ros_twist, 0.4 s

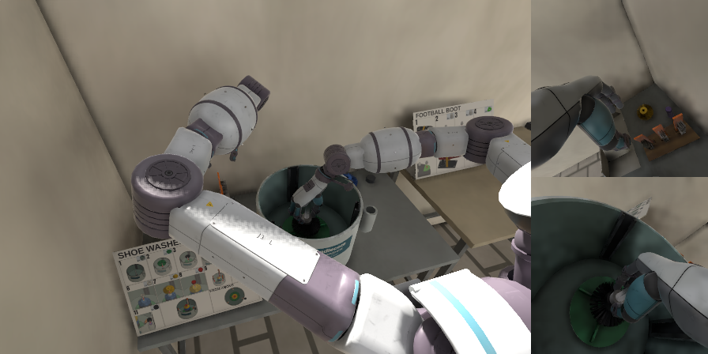R 653 151 161, 0 -8 -100, 0 100 -8, 27, tips 21 34 153, 34 82 154, 9 80 154. L 778 428 406, -1 1 -100, -2 -100 -1, 62, tips 22 -16 154, 34 -99 155, 9 -99 155. Base. Camera -14 474 1021, 72 -18 -67, -27 -96 -3

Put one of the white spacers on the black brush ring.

right_twist: {linear: {x: 0.000, y: 0.000, z: 0.124}, angular: {x: 0.00, y: 0.00, z: 0.00}}
right_gripper: {position: 0.031}
right_thumb: {thumb_x: 0.000, thumb_y: -0.013, thumb_z: 0.002}
right_index: {index_x: 0.001, index_y: 0.010, index_z: 0.001}
right_middle: {middle_x: 0.000, middle_y: 0.010, middle_z: 0.002}
left_twist: {linear: {x: 0.000, y: 0.000, z: 0.000}, angular: {x: 0.00, y: 0.00, z: 0.00}}
left_gripper: {position: 0.062}
left_thumb: {thumb_x: 0.000, thumb_y: 0.000, thumb_z: 0.000}
left_index: {index_x: 0.000, index_y: 0.000, index_z: 0.000}
left_middle: {middle_x: 0.000, middle_y: 0.000, middle_z: 0.000}
cmd_vel: {linear: {x: 0.000, y: 0.000}, angular: {z: 0.000}}
